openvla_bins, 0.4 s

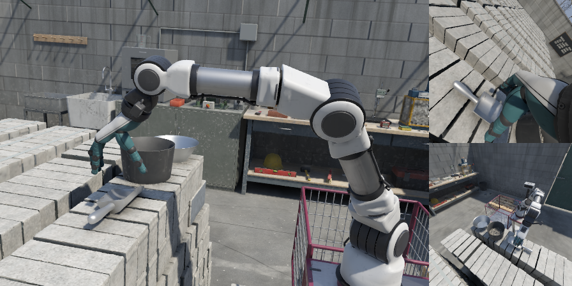R -221 59 796, 8 93 37, -98 1 20, 96, tips 15 -12 123, 21 106 124, 4 106 125, -13 107 122. Camera 1481, 7 -96 -26

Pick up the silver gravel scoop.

127 145 132 128 128 128 255 128 130 129 128 127 129 128 125 128 128 126 128
